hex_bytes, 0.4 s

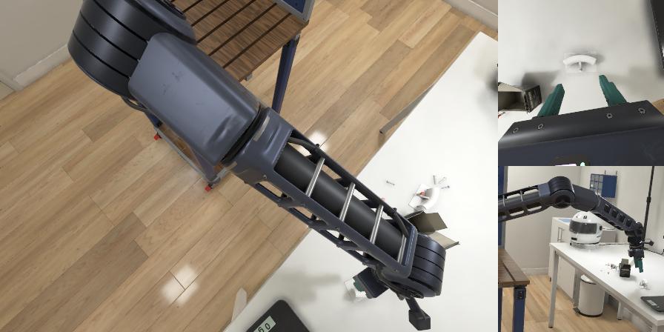R 299 612 -76, 17 96 -21, -86 4 -52, 66. Camera 719, 1 95 31, 100 -1 0

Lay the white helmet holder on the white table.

76E8095C58D1B215FA26E
